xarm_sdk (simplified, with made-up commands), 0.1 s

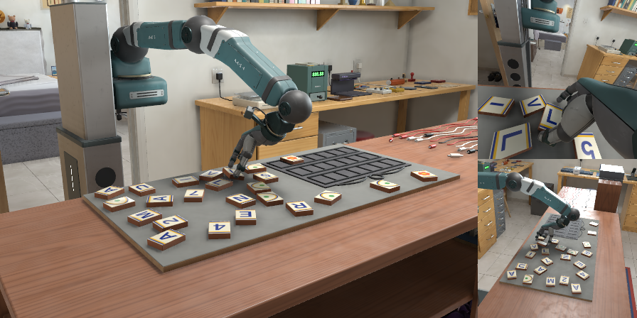R 107 -498 39, -47 22 -85, 43 90 0, 47, tips 15 4 124, 15 89 125, 6 43 74. Base. Camera -551 -1449 384, 56 79 -27, 82 -58 -1
arm.set_servo_cartesian([106.9, -498.2, 39.4, 179.9, -31.4, 154.8])
arm.set_gripper_position(420)
arm.move_thumb(15.4, 4.0, 124.3)
arm.move_index(15.0, 89.4, 125.5)
arm.move_middle(6.2, 43.4, 73.8)
base.move(0.0, 0.0, 0.0)

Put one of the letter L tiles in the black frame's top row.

arm.set_servo_cartesian([107.0, -500.3, 30.3, 179.9, -31.3, 154.7])
arm.move_thumb(15.5, 3.6, 124.3)
arm.move_index(14.9, 90.0, 125.5)
arm.move_middle(6.2, 43.4, 73.7)
base.move(-0.1, 0.0, 0.0)
